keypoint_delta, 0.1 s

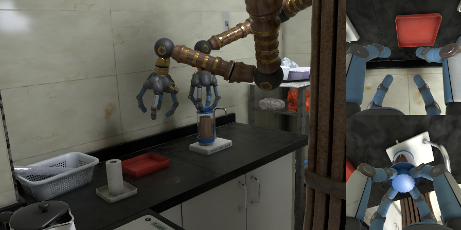R 137 327 1618, -1 100 0, 90 1 -43, 44, tips 0 -32 178, 32 -1 178, 0 32 177, -31 0 177. L -90 293 1422, -20 95 26, -16 23 -96, 81, tips 0 50 178, 50 0 178, 0 -50 178, -50 0 178. Camera 551, -1 22 98, 100 6 0

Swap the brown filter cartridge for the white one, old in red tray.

R500497500513500494487499506t500520490i468501483m501469483r530500484 L500500500499501495501499504t500500500i500500500m500500500r500500500
